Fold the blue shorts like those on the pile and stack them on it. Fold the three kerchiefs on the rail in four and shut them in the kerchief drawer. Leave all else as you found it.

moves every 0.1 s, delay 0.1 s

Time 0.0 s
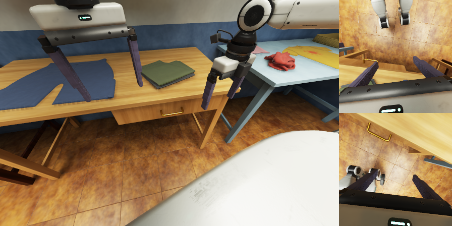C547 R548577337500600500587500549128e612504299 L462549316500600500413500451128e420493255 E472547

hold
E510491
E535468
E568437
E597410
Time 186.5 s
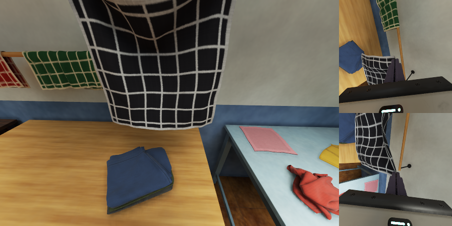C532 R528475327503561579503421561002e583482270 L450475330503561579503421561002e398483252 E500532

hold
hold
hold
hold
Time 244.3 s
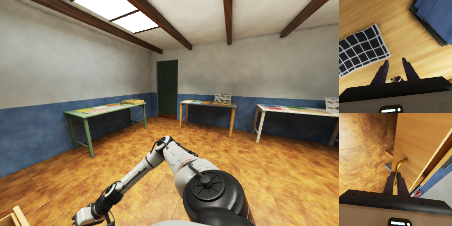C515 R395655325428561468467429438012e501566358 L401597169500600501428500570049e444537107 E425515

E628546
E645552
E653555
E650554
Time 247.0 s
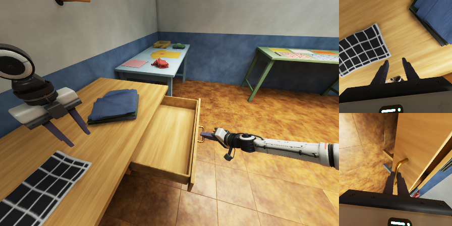C542 R549645363453562563430430516012e619557274 L417587312501600500549500587049e369528254 E500542

R472501509
R472501510
R472501510500499500500
R473501510 L500501501
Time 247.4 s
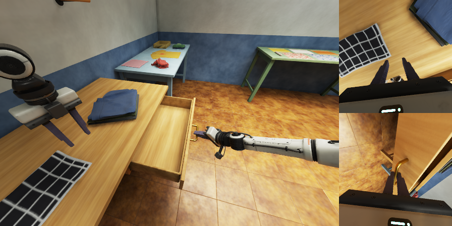C542 R539645365453562563430430516012e614559279 L417587312501600500549500587049e369528255 E500542

R473501510
R473501510501499501500
R473501510501498501500
R473501510501497501500
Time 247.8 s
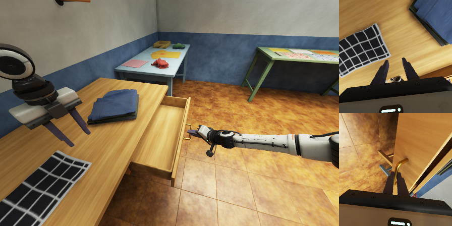C542 R530645367453561563430430515012e608559285 L417587312501600500549500587049e369528255 E500542

R472500510501496502500
R472499509
R471499509502496502500
R471498509
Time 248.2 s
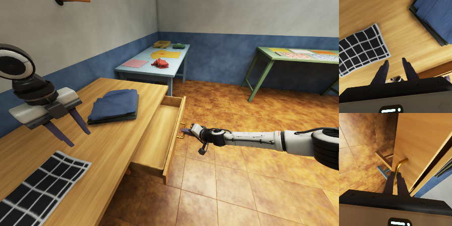C542 R520645370451561562431429515012e602560289 L417587312501600500549500587049e369528254 E500542

R471498508502496501500
R471498508
R470497509
R471497509502497500500
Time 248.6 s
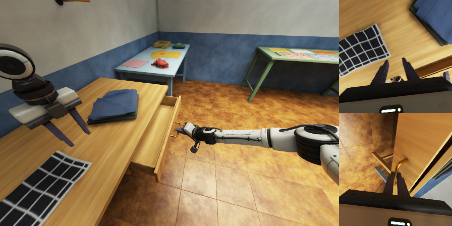C542 R511645372450560562431429515012e595562292 L417587312501600500549500587049e369528254 E500542

R471497508502498500500
R472497508
R471496508
R471496508
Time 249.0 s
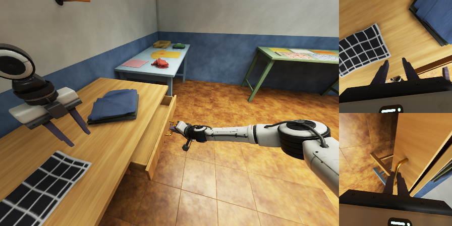C542 R501645374451561562431429515012e586562296 L417587312501600500549500587049e369528254 E500542

R471496508
R471496508
R471495508
R472495508
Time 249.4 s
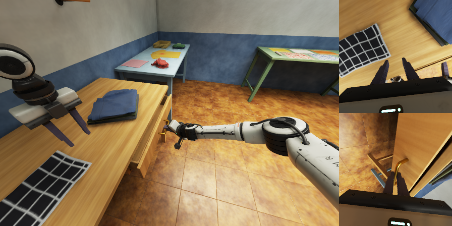C542 R491645376451561562431429515012e577562299 L417587312501600500549500587049e369528254 E500542

R475495507
R480495506
R487495504
hold
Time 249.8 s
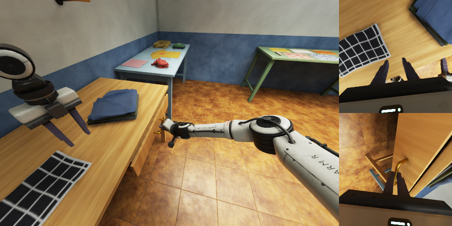C542 R484645378451561562431429515012e568562300 L417587312501600500549500587049e369528254 E500542

R493495502
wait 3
R492495503
R490495503
R490495503
R490495503
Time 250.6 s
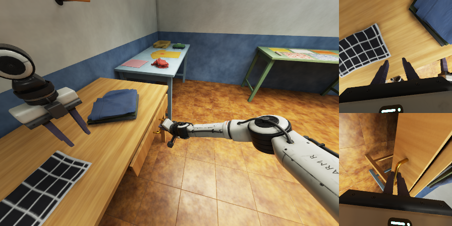C542 R483645378451561562431429515012e567562300 L417587312501600500549500587049e369528254 E500542

R490495503
R489495503
R490495503
R490495503
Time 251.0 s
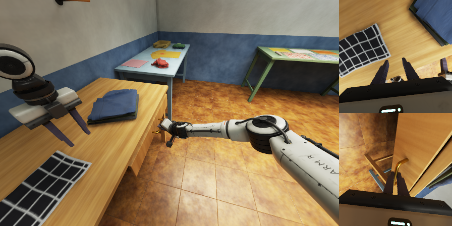C542 R482645378451561562431429515012e566562300 L417587312501600500549500587049e369528254 E500542

R490495503
R489495503
R489495503
R490495503
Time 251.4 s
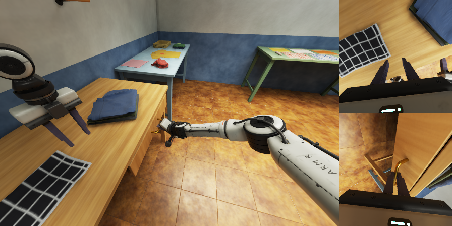C542 R481645378451561562431429515012e564562300 L417587312501600500549500587049e369528254 E500542

R490495503
R490495503
R490495503
R490495503
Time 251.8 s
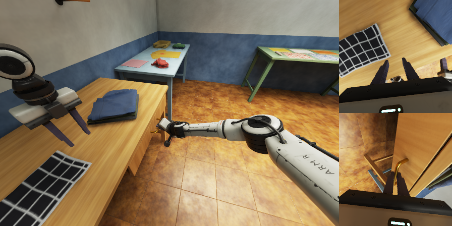C542 R479645379451561562431429515012e563562300 L417587312501600500549500587049e369528254 E500542

R489495503
R489495503
R490495503
R491495503
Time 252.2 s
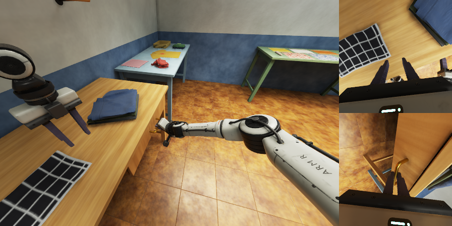C542 R478645379451561562431429515012e561562300 L417587312501600500549500587049e369528254 E500542

R491495503
hold
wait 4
R492495503
R491495503
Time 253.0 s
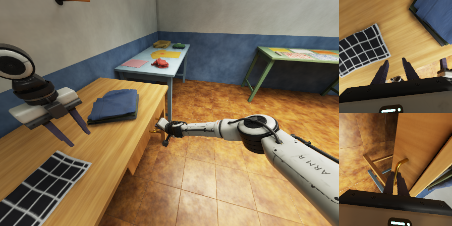C542 R477645379451561562431429515012e560562300 L417587312501600500549500587049e369528254 E500542

R491495503
hold
R491495503
R490495503
R489495504
hold
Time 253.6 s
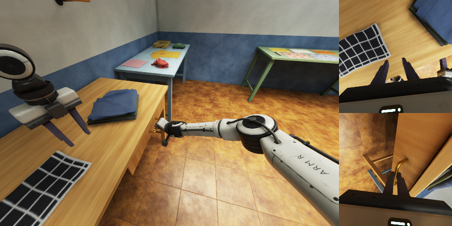C542 R477645380451561562431429515012e559562300 L417587312501600500549500587049e369528254 E500542

R500500500500500500500
hold
hold
hold
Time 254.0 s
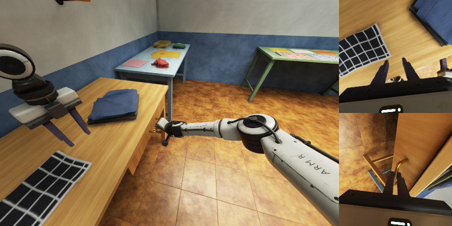C542 R477645379451561562431429515012e560562300 L417587312501600500549500587049e370528254 E500542

hold
hold
R499500500500500500518
R500500500
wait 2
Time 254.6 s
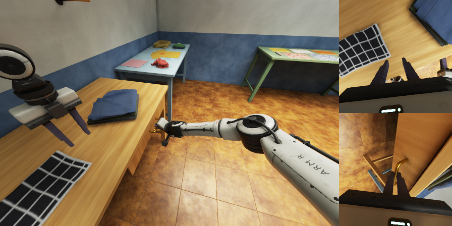C542 R477645379451561562431429515017e560561300 L417587312501600500549500587049e369528254 E500542

hold
hold
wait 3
R505495494
R510488487500500500503
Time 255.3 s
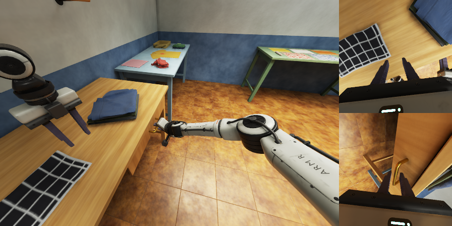C542 R477645379451561562431429515030e560562300 L417587312501600500549500587049e370528254 E500542

R515480481
R519476477499501500500
R521477476494504501500
R522479476489507501500
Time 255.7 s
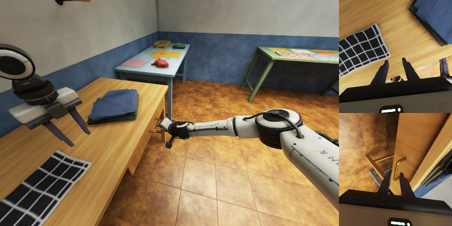C542 R484638372452562562431430516033e573556301 L417587312501600500549500587049e369528254 E500542

R524481476486509500500
R525482476486510500500
R526482477486510500500
R526483477486510500503
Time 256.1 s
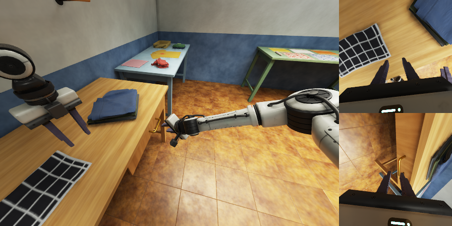C542 R494629361458572556435434537033e582541301 L417587312501600500549500587049e370528254 E500542

R526483477486510501500
R526483477486510500504
R527482478486510500500e515469489
R527482479486510500500e514472488
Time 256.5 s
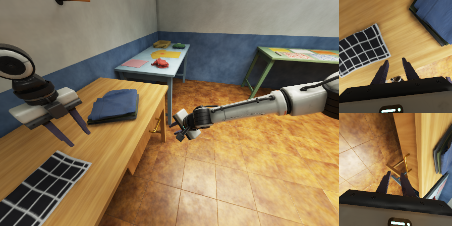C542 R505621351466582546442443558037e589528298 L417587312501600500549500587049e369528254 E500542

R528483479486510500500e517477486
R528483478486510500500
R527482478486510501500
R527481479486510501503
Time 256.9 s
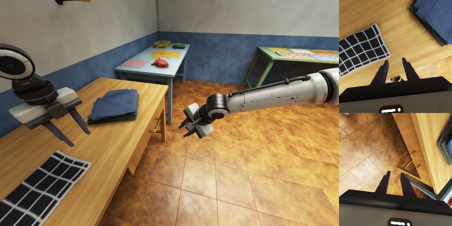C542 R518613342472590534453456576037e598517292 L417587312501600500549500587049e370528254 E500542

R528480479487510500500
R528480478488510500504
R530480479491512499500e519488479
R532479481495513497500e518486477
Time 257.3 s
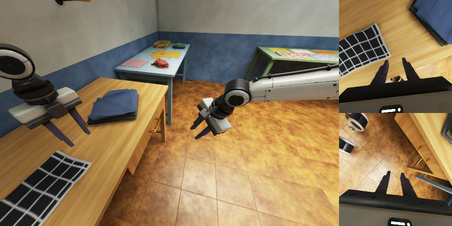C542 R530604332475595520465472589041e608514283 L417587312501600500549500587049e370528254 E500542

R533478481497513495500e521495476
R534478481498513495500e522500475
R535478482498514495500
R535478483498514495503
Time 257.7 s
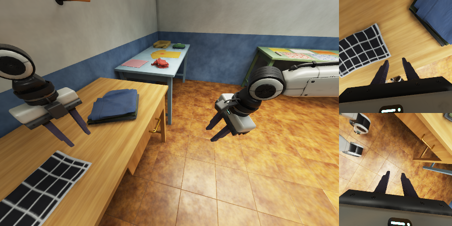C542 R544595324484597520482477596041e617511272 L417587312501600500549500587049e369528254 E500542

R535478483498513495500
R535478483498513496500
R536478483498513496500
R535480483497513495500e511500476
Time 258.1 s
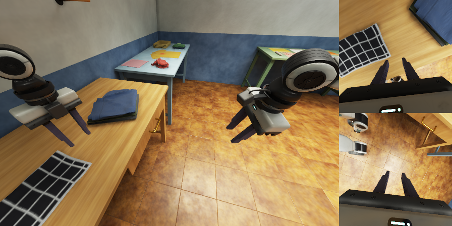C542 R560585317494598520500480598044e625511260 L417587312501600500549500587049e370528254 E500542

R528483487498511496500
R520487491498508497500
R511494495
hold
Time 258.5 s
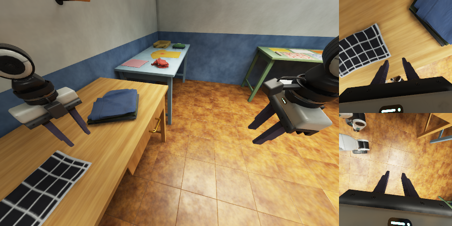C542 R572578311502598518515482597044e630512252 L417587312501600500549500587049e370528254 E500542

hold
hold
B500500502
B500500505
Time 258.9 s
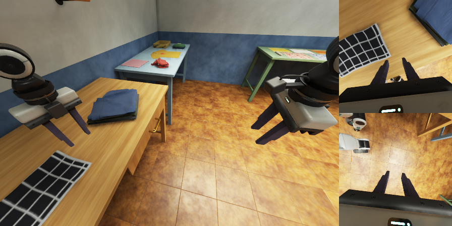C542 R573577310503598517515483597044e630512252 L417587312501600500549500587049e370528254 E500542

B500500509
B500500513
B500500517
B500500521
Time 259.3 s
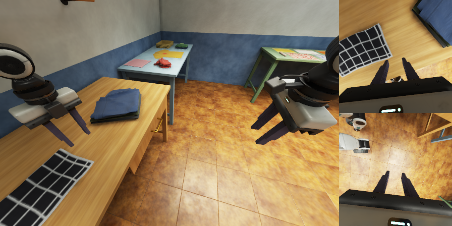C542 R573577310503599517515483597044e630512252 L417587312501600500549500587049e370528254 E500542

B500500525
B500500528
B500500532
R500499501 L499500499 B500500535
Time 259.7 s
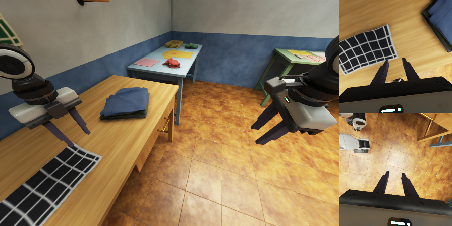C542 R573577310503599517515483597044e630512252 L417587312501600500549500587049e369528254 E500542

B500500539
B500500542
B500500546
B500500549
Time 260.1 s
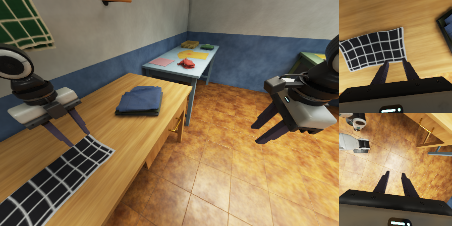C542 R573577311503599517515483597044e630512252 L417587312501600500549500587049e369528254 E500542

R499500500 B500500552
B500500555
B500500558
B500500561
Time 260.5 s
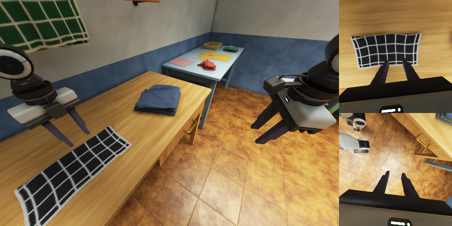C542 R573577311503599517515483597044e629512252 L417587312501600500549500587049e369528254 E500542

B500500564
B500500566
B500500568
B500500571
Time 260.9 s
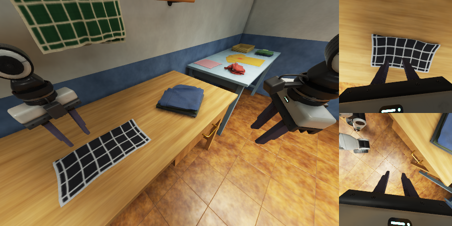C542 R573577311503599517515483597044e629512252 L417587312501600500549500587049e369528254 E500542

B500500573
B500500575
B500500577
B500500579
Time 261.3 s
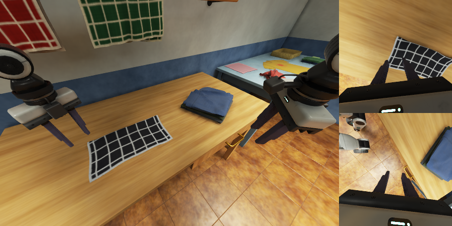C542 R573577311503599517515483597044e629512252 L417587312501600500549500587049e369528254 E500542

L499500500 B500500580
B500500581
B500500583
B500500584
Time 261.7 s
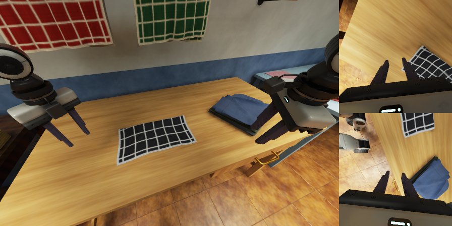C542 R573577311503599517515483597044e629512252 L417587312501600500549500587049e369528254 E500542

L500500499 B500500585
B500500586
B500500586
B500500586
